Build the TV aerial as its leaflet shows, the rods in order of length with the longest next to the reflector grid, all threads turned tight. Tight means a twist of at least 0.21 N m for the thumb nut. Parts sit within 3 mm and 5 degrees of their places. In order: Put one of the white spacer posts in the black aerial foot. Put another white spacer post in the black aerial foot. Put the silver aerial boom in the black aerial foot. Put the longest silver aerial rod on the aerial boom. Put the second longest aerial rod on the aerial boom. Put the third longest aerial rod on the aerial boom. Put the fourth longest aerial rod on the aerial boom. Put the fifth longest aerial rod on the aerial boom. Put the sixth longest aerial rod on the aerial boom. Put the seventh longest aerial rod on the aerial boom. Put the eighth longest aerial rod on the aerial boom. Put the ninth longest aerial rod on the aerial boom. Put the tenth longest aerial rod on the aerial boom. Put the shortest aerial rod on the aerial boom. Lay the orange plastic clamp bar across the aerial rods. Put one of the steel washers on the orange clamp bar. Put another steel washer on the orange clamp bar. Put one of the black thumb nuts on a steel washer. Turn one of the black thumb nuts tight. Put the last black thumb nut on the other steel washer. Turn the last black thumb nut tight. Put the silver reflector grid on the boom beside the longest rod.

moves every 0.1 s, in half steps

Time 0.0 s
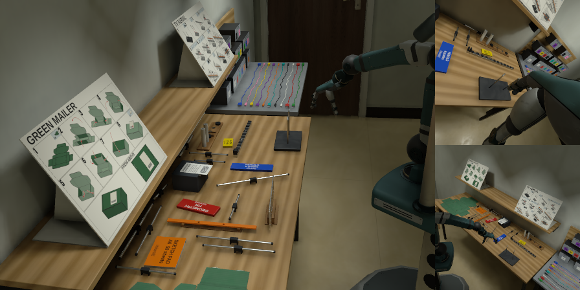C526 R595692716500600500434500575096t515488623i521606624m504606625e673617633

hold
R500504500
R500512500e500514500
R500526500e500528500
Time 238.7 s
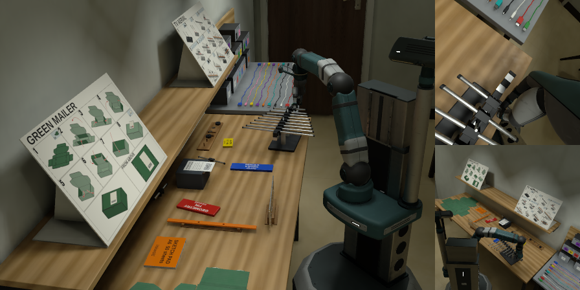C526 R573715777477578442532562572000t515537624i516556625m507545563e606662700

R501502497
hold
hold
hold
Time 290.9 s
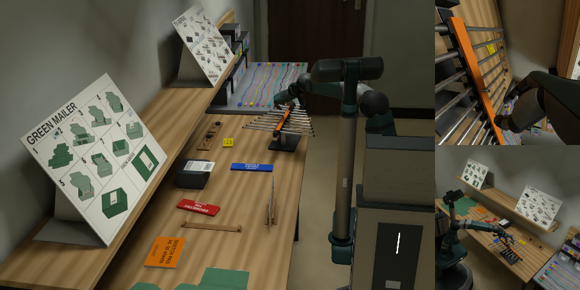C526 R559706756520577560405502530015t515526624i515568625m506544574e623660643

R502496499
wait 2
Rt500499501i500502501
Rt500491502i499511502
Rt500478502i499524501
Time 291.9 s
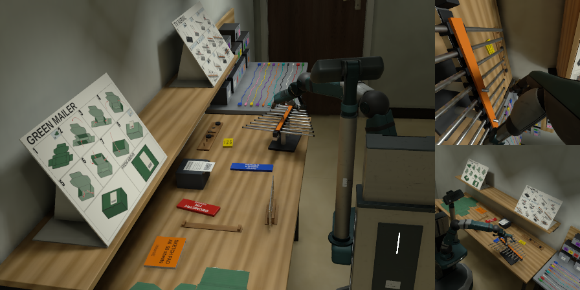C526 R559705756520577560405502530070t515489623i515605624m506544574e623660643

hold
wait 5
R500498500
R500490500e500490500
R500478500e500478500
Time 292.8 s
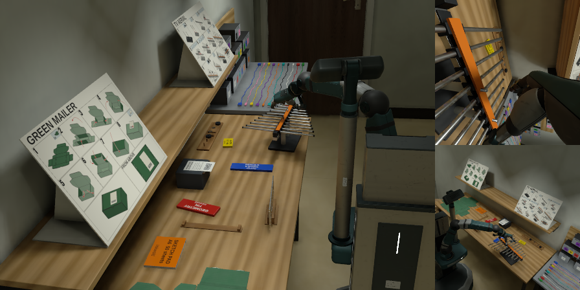C526 R559704756520577560405502530072t515488623i515606624m506544574e623659643

R500466500e500464500
R500458500e500458500
R500450500e500454500
R500444500e502454499
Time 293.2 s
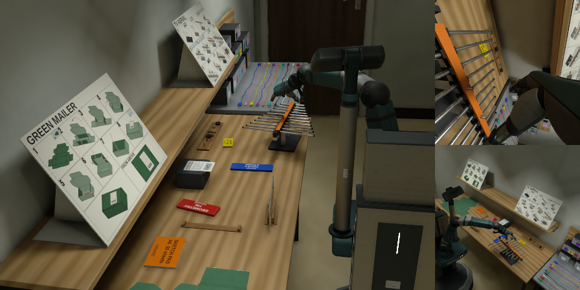C526 R559695756520577560405502530072t515488623i515606624m506544574e623651643

R500448500e502454499
R500450500e502454499
R500454500e502454499
R500454500e502454499
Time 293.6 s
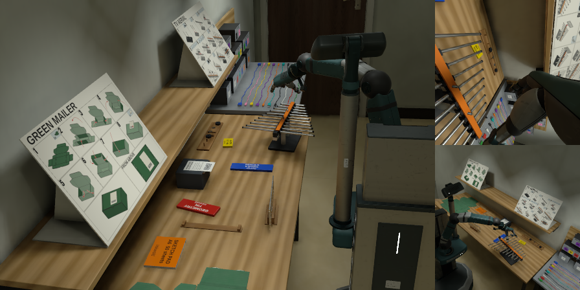C526 R559684756520577560405502530072t515488623i515606624m506544574e623641643

R500456500e502454499
R500454500e502454499
R500454500e502454499
R500454500e502454499
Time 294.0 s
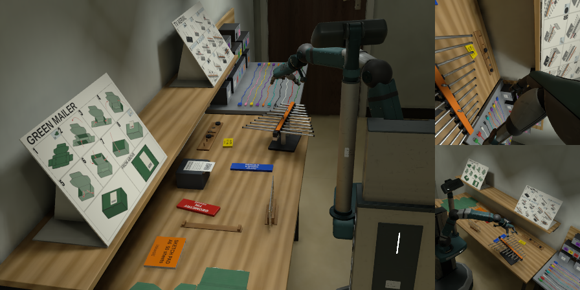C526 R559675756520577560405502530072t515488623i515606624m506544574e623632643

R500456500e502454499
R500456500e502454499
R500454500e502454499
R502454499e502454499
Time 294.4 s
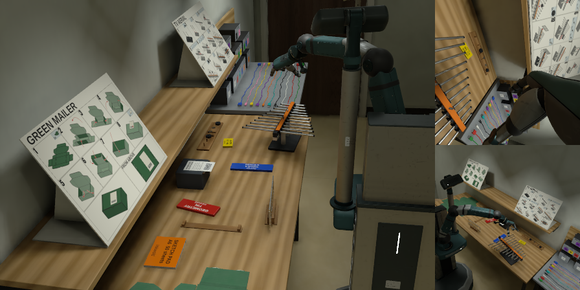C526 R559665756520577560405502530072t515488623i515606624m506544574e623622643

R502456499e502456499
R500458500e500456500
R500462500e500456500
R500470500e500456500
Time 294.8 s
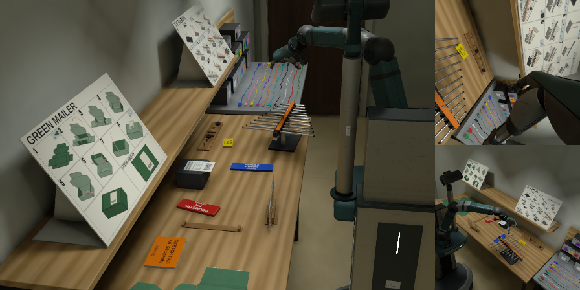C526 R559657756520577560405502530072t515488623i515606624m506544574e623613643

R500480500e500472500
hold
hold
hold
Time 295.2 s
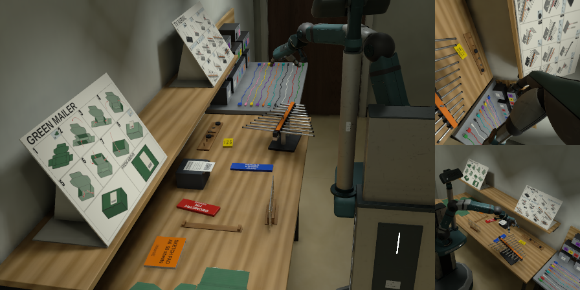C526 R559656756520577560405502530072t515488623i515606624m506544574e623610643

hold
hold
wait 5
B505500499
B514500498
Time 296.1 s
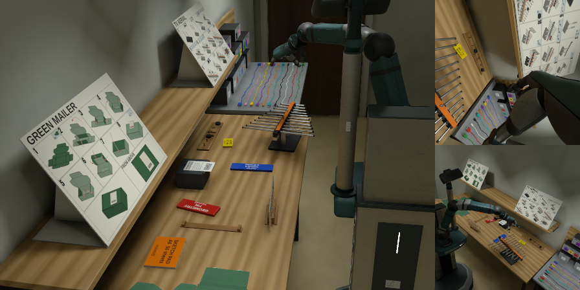C526 R559655756520577560405502530072t515488623i515606624m506544574e624610644

B526500496
R502502503500500500500 B536500494
B545500492
R501500502 B553500491
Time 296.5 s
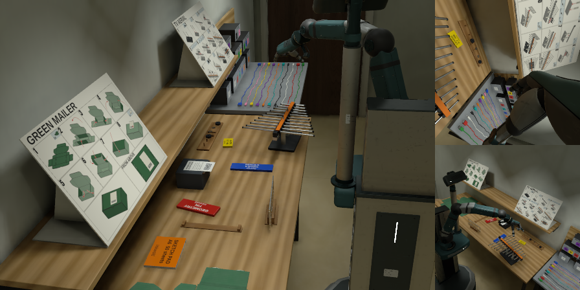C526 R565655773521577560405502531072t515488623i515606624m506544574e627610657

B560499490
B565499489
B569499490
B571499491
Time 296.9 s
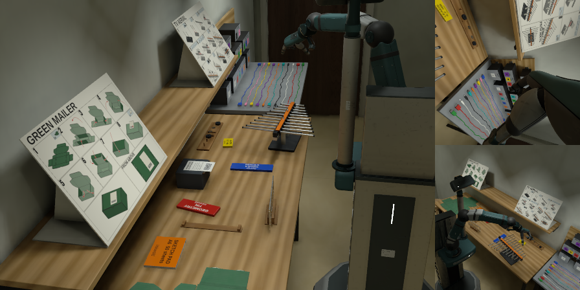C526 R576656802523577559406502534072t515488623i515606624m506544574e634610683

B572499490
B571499489
B568499490
B564499491
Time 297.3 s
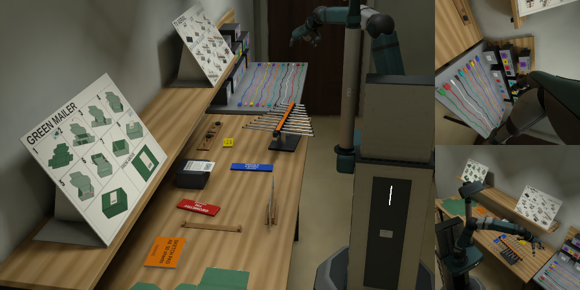C526 R589656832525577558407502537072t515488623i515606624m506544574e644610711

B558500492
B551500493
B542500493
B533500494
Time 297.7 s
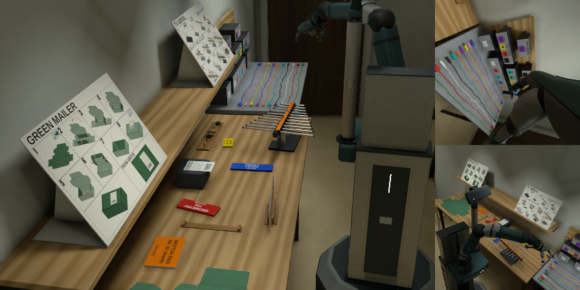C526 R598656852526577558408502539072t515488623i515606624m506544574e651610732

B523500496
B512500498
B506500503
B508500515
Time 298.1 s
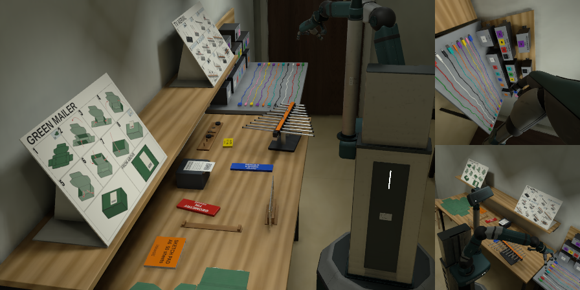C526 R599655857526577558408502539072t515488623i515606624m506544574e653610739

B517500531
R499502503 B527501547
B535502560
R497500499 B541503570
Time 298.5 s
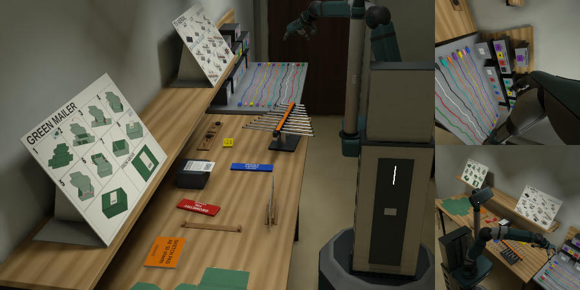C526 R580656858517577561403502526072t515488623i515606624m506544574e650610747

R497500499 B544503574
B545503575
R500500500500500500500 B544503573
B541503569
